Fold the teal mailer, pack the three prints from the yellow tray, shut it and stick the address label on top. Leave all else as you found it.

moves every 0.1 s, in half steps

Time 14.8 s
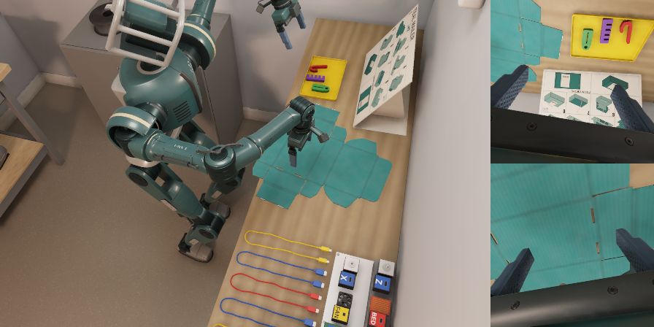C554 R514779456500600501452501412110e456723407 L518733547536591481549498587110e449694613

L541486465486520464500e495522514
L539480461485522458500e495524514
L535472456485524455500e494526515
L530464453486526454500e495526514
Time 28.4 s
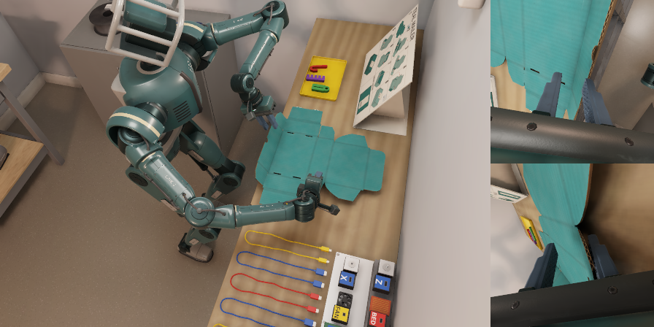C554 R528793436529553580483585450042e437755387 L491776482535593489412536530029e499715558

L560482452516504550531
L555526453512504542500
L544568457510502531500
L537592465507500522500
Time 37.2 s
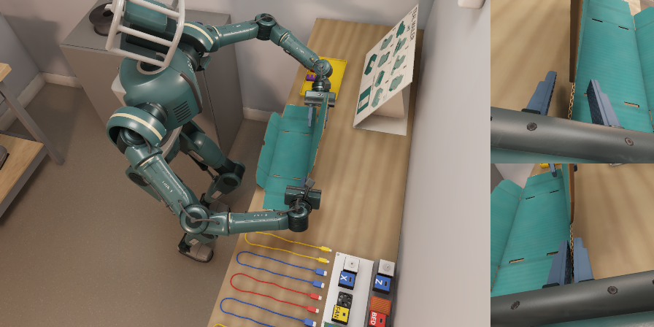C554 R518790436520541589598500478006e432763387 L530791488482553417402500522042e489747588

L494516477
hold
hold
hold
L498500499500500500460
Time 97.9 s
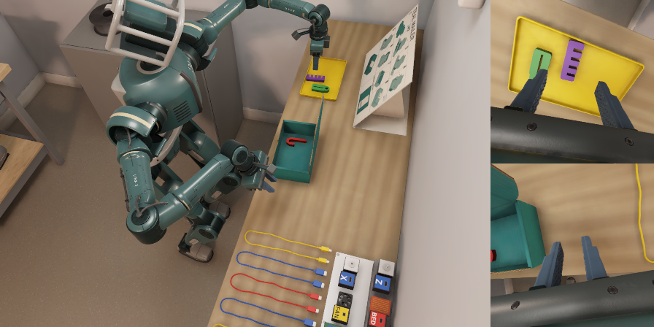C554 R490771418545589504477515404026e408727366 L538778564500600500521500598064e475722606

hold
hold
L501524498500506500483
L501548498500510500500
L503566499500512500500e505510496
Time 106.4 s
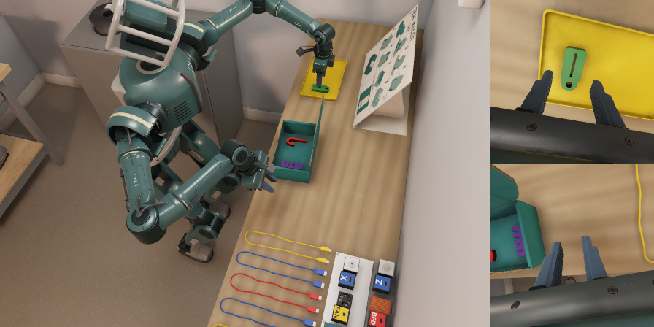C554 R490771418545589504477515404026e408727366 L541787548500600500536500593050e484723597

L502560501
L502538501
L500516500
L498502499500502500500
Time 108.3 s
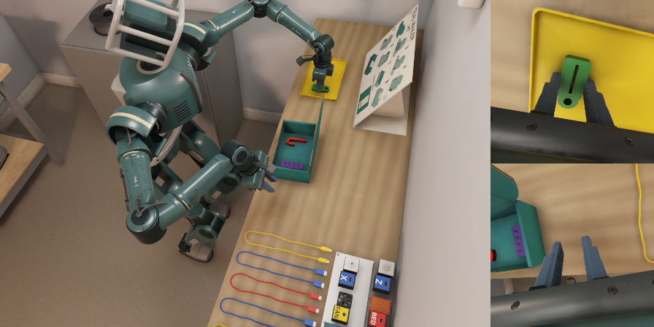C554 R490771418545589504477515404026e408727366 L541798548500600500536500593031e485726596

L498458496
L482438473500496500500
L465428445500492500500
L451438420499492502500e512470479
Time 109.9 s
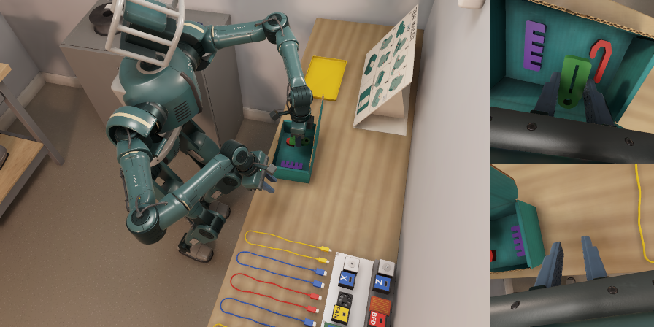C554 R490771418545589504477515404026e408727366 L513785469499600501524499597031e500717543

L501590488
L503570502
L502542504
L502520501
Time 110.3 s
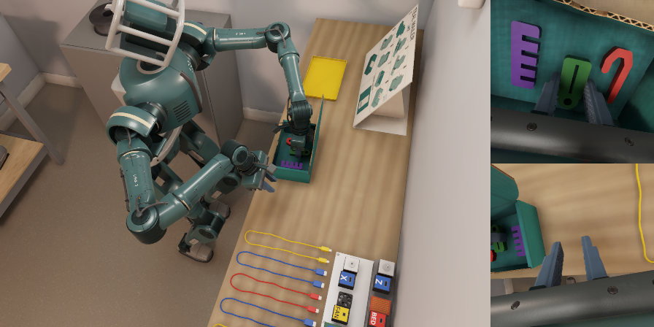C554 R490771418545589504477515404026e408727366 L513799468500600500524500597031e501725541

hold
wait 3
L499500502
hold
L499498502
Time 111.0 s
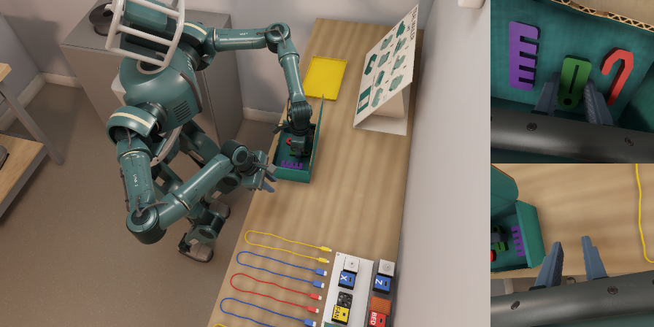C554 R490771418545589504477515404026e408727366 L513799469500600500524500597031e501725541

hold
hold
hold
L500500500500500500512
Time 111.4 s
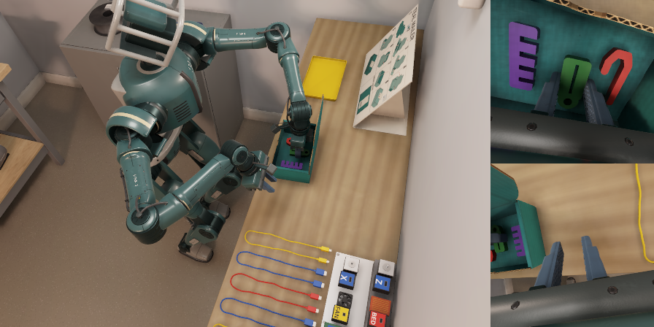C554 R490771418545589504477515404026e408727366 L513799469500600500524500597032e501725541

hold
hold
hold
L500488500
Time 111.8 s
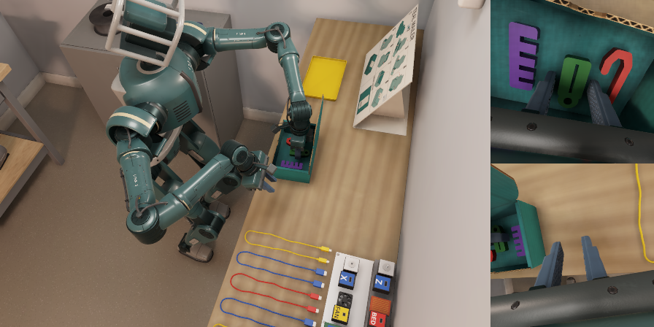C554 R490771418545589504477515404026e408727366 L513798469500600500524500597043e501725541

L500462500e498472503
L500436500
L500416500
R508490506504482491503 L479418512500484500484
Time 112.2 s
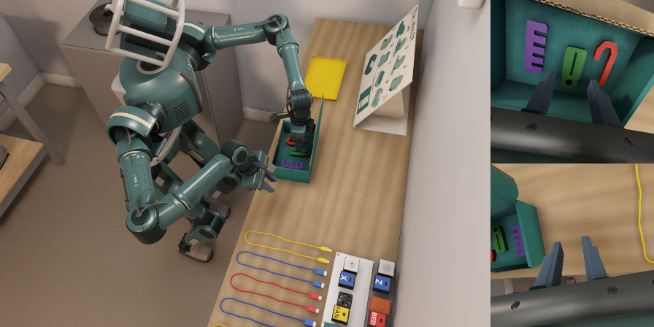C554 R490771418546589505480516403026e408727366 L513783469500600500522500597043e500718542

R517474517508446474500 L440436534500456500500
R523462523511424464500 L434460542498434503484
R523460523512424462500 L468482532494420508500
R526464523511426464500 L497496522492412512500e496492541
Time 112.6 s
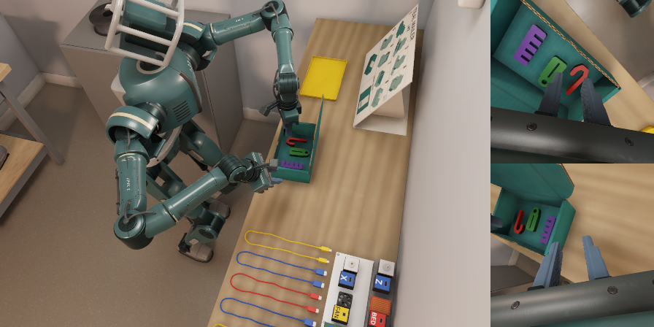C554 R495763423555573540536523409029e400730364 L503776477498600497471503596025e499711552

R524466521508428464500 L505498518491412513500e494490540
R523466523508430464500e524548507 L504498519490414510500
R525464524511426464500e551574518 L504498519489410509500
R529462525516420460500 L505498521489400509500
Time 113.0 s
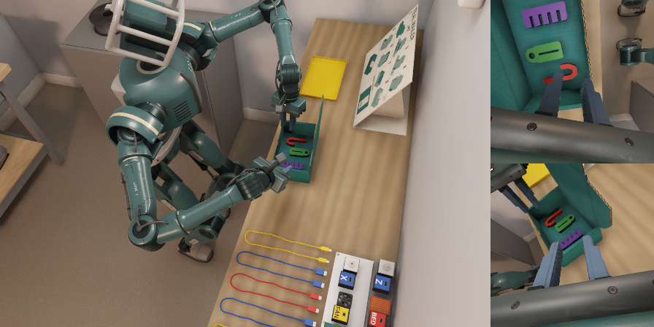C554 R500755428540555573583513445029e406741366 L504775481496599486416505554025e497709562

R547456523531432456500 L504498522487396508500
R571452517552452456500 L504496522485398504500
R577462512560472466500 L504496522484398501500
R569478516552490478500 L505496521486398500500e482476529
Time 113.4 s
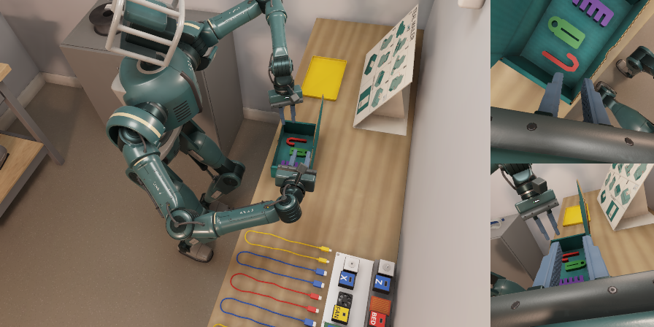C554 R515746432523512597597500477029e426753378 L505775486510597476402504478025e494707572

R552490516538500487500 L502496521486398495500
R524498507518502495500 L502496521487400494500
L502496521487402494500
R500500500 L502498521486400493500
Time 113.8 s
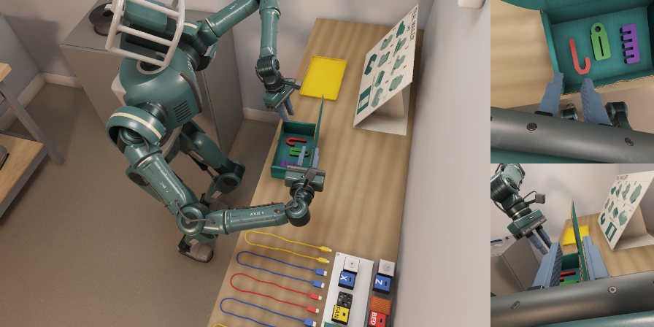C554 R520746434524499597597500476029e432758384 L505774491532593482444503417025e492702574

L508502520486408488500e502478470
L531516519485444473500
L546524515487480462500
L530518509493498475500
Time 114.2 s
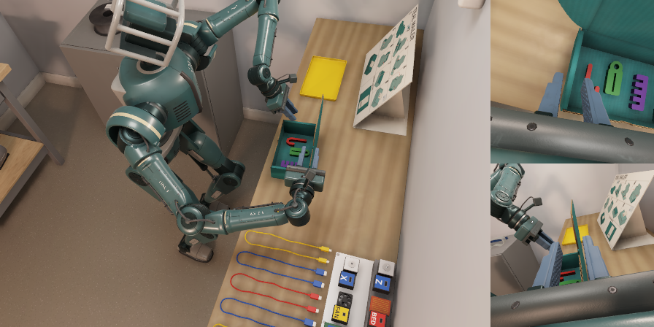C554 R520746434524499597597500476029e432757384 L511777494553584487476500403025e493701570

hold
hold
hold
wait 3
R500498500
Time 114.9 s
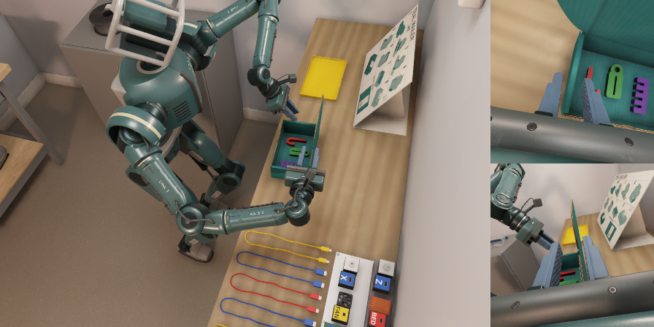C554 R520746434524499597597500476029e432757384 L512777494556582486475500403025e493702570

hold
hold
R501500503498500499495 L502504501
R504500515489500502500 L506524499
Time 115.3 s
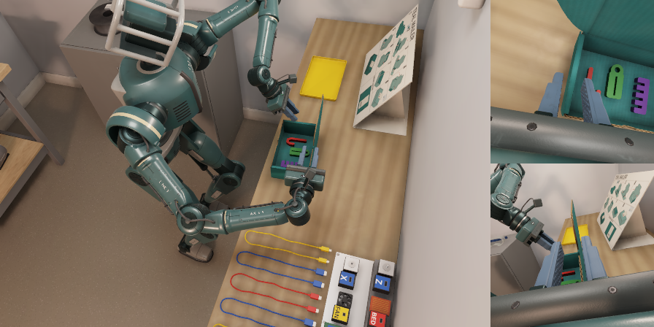C554 R520746435524501597597499476024e432757384 L513778494556582486475500403025e493702570

R507498532479500505500 L511548498500498500500
R513498548473500508500 L516570494e518536474
R515498552467500509476 L519580494500500500475e519540472
R508498535476500503500 L512554496
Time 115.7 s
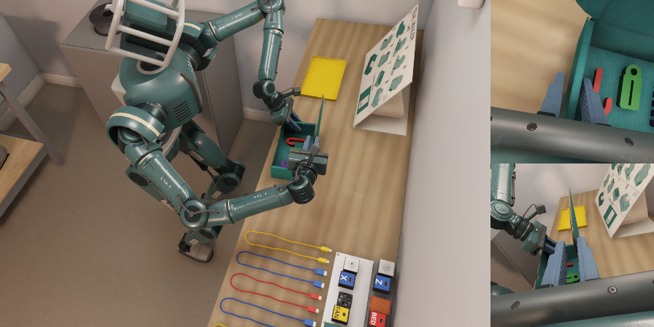C554 R522745444523522595597499476010e436750385 L516793493555582487476500403018e497709565

R499498512491500496500 L503518499
R498502499
R499500497499500494500
R496502499494500474500
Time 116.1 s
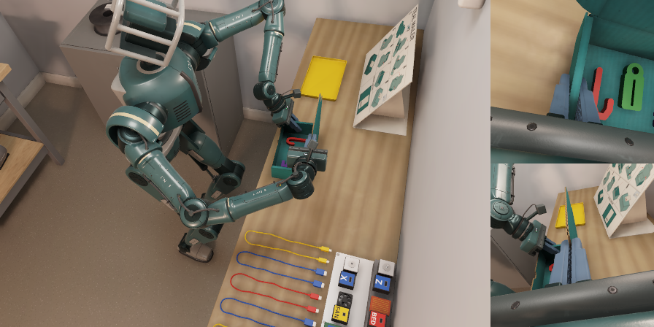C554 R522745445524524594597492477002e436749384 L516794493556582486475500403009e497711565

R490502500488502450500
R487506501483502430500
R488510499477500414500
R491514499475500405500
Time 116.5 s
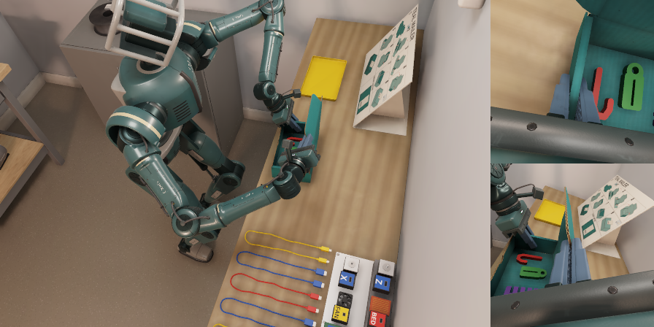C554 R519746446537519591577440481002e429756382 L516794493556582486475500403009e497711565

R496516499475502405500
R501518498475502405500
R508520496474500404500
R515522493474502404500
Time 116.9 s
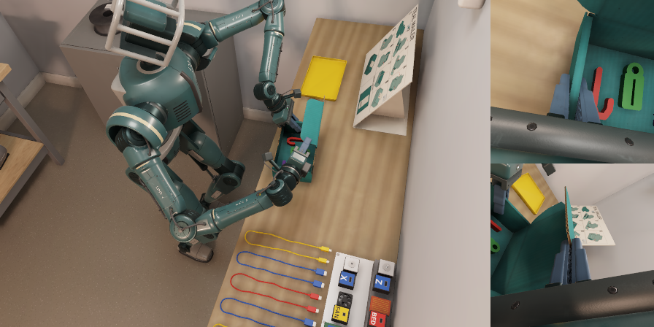C554 R519751446545504589518402495002e424770385 L516794493556582486476500403009e497711565

R516520491478502409500
R515512493484504435500
R511504495491504464500
R508498496495504479500e512532542
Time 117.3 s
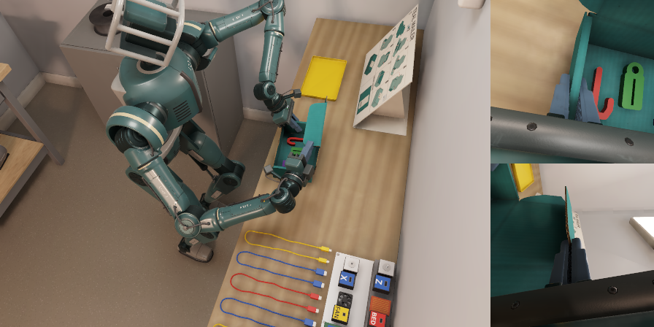C554 R522754446545494589477403505002e425778393 L516793493556582486476500403009e497711565

R507492497496502478500e528556593
R507498493496502481500e541558628
R506504492500504490500e534536609
R503506492e517516563
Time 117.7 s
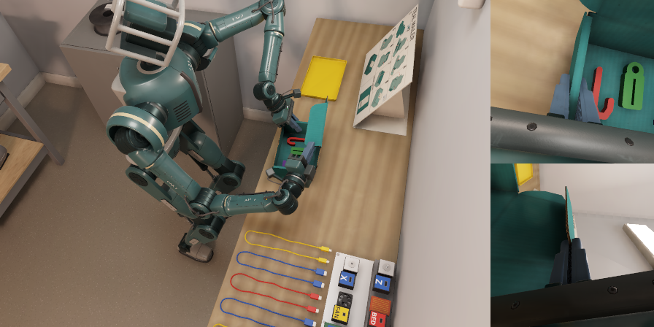C554 R522755445544492590468406508002e432787414 L516793493556582486476500403009e497711565

R502500494e506506526
R492492497504504512500
R471482504512504540500
R460474509517502563514
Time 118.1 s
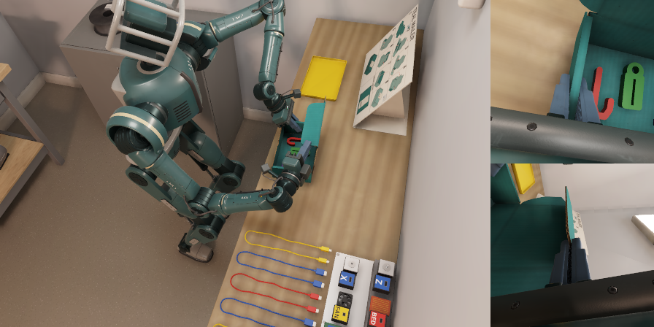C554 R518753446546497589488401503004e430789416 L516794493556582486475500403009e497711565

R469474506521502575500
R482482487522500581506e504482469
R492488448520500580500e516464455
R507492427517500585500e527442443
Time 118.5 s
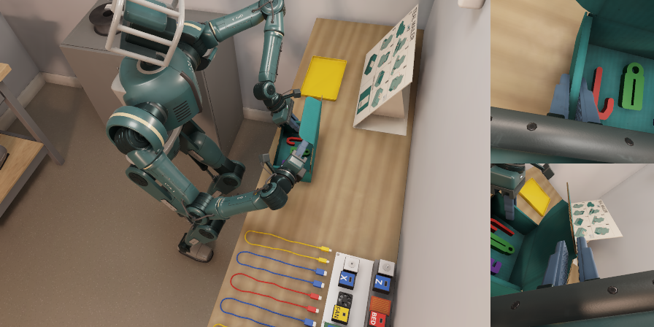C554 R515749439544513589547413489014e431785408 L516794493556582486476500403009e497711565

R524496434514500592500e542422446
R534502448512500596500e553408459
R535506456505502595500e557398474
R533516467492508592500
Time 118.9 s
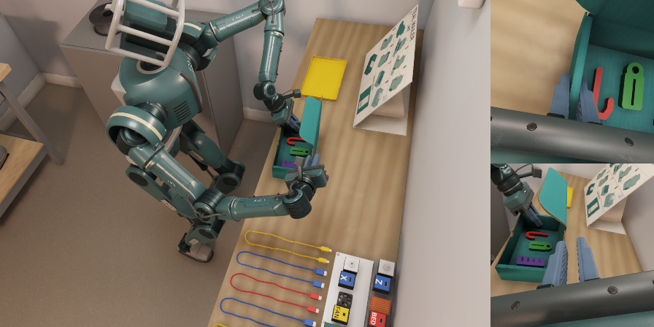C554 R522750428526535590593467486014e442765399 L516794493556582486476500403009e497711565

R529536483469518580500
R519556496453522565500
R507572505460516540500
R499570509476510520500
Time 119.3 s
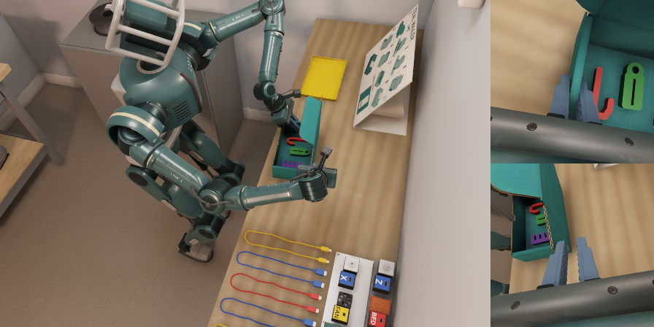C554 R526761427516566574598501478014e448752399 L516794493556582486476500403009e497711565

R499542504
hold
hold
R483498510502496497512
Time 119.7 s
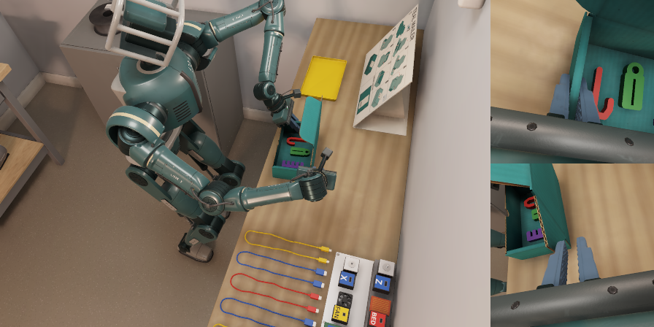C554 R525766428515569571597503476014e447754399 L516794493556582486476500403009e497711565

R469498520505494493526
R469500520506496495500
R476500520508498496529
R482500526508498498500
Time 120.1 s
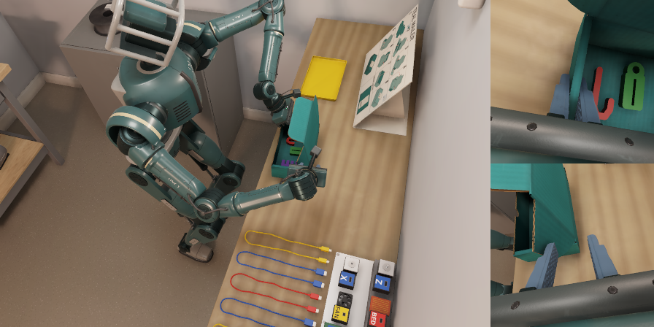C554 R519766432516565574598500479045e443762398 L516794493556582485475500403009e497711565

R485500536508498498516
R490498542508500498500
R497500544510500500500
R502500543511500498500
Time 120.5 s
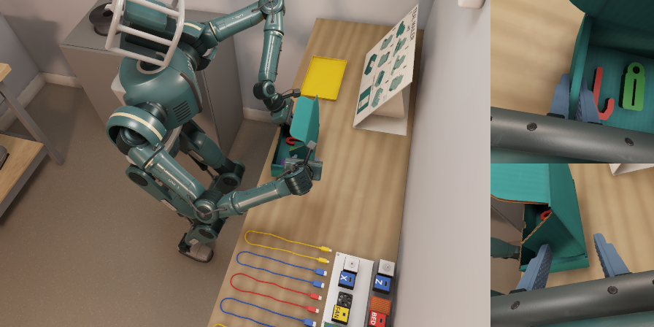C554 R517766441517560578598500479056e441766399 L516794493556582485475499403009e497711566

R506498541512500496488
R511498537511500498500
R513500534511500498474
R515502527511500498500
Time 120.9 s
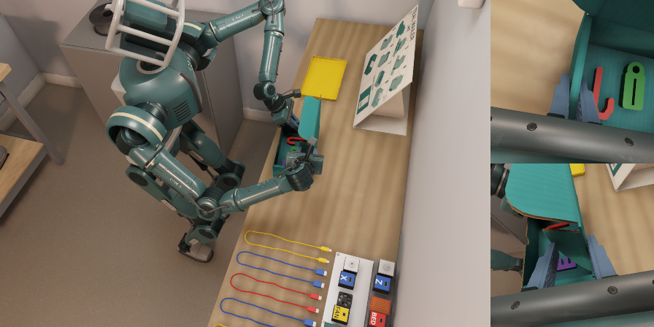C554 R519765448518553583598500479034e442769403 L516794493556582486476500403009e497711565

R515502525508500498477
R515500520506500499500
R514500515503500499490
R510500510500500500492
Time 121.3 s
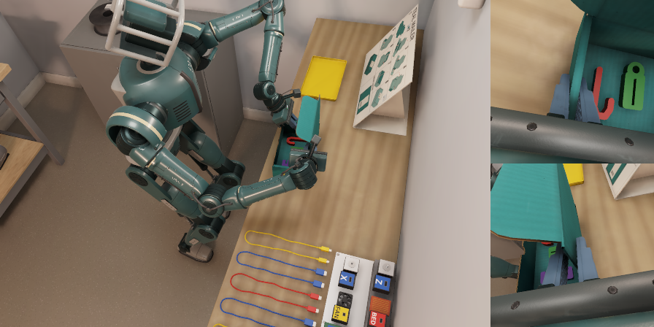C554 R522765451519550585598500479010e444769406 L516794493556582486476500403009e497711565

R507502505
R505502503500500500496
hold
hold
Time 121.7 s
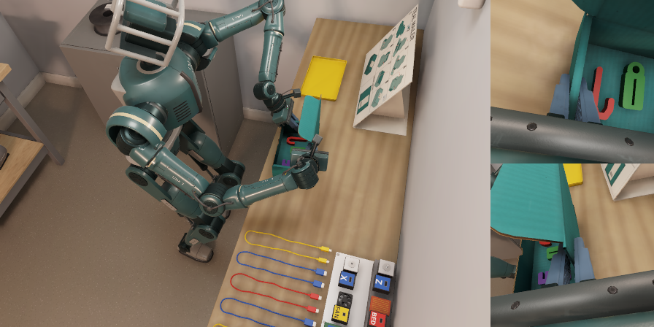C554 R523765451519550585598500479008e444768406 L516794493556582486476500403009e497711565

R498502503501500503516
R492500497
R486496488499500502534
R479488466497502501500
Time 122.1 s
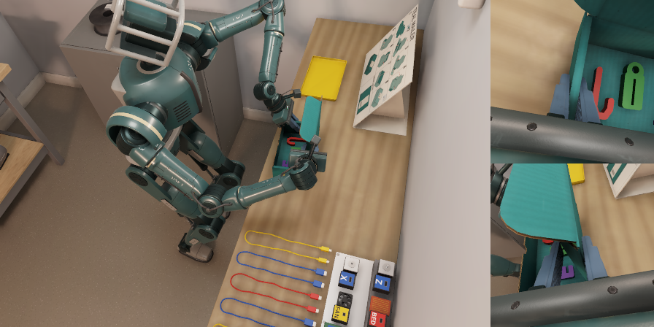C554 R521765449518550585598500479031e444769405 L516794493556582486476500403009e497711565

R475480451494502501500
R479472439
R482466439499504502484
R472484456494528508500e464518471
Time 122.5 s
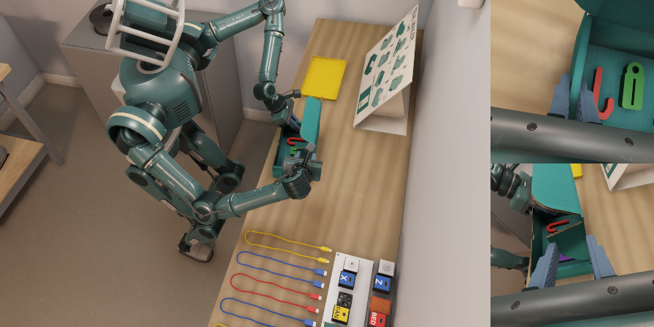C554 R516759437521553582597501474033e440766398 L516794493556582486476500403009e497711565

R460506477490554515500e434552472
R454518485489570519500
R449520486488582521500
R444526490486590524500e435530477
